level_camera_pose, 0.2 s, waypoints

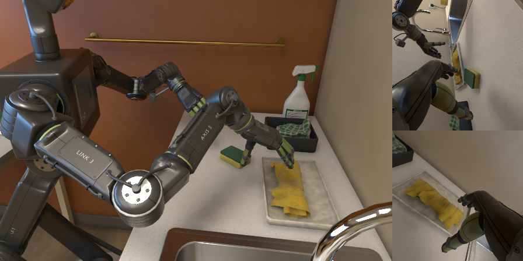R 190 438 668, 11 99 6, 99 -11 -3, 96, tips 16 -12 123, 21 106 124, 4 106 126, -13 107 122, -27 101 104. L 31 452 954, 66 75 5, -17 9 98, 96, tips 15 9 124, 21 -105 125, 4 -103 126, -13 -101 122, -29 -104 103. Base. Camera 1483, 0 46 89, 100 0 0
R547609417511599506599489497096t500500500i500500500m500500500r500500500l500500500 L508613489566575505483509598096t500500500i500500500m500500500r500500500l500500500 B500500500

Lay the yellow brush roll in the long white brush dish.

R539608414516599506599484500096t500499501l499503498 Lt500503499i500499500m500497499r500494500l500499499
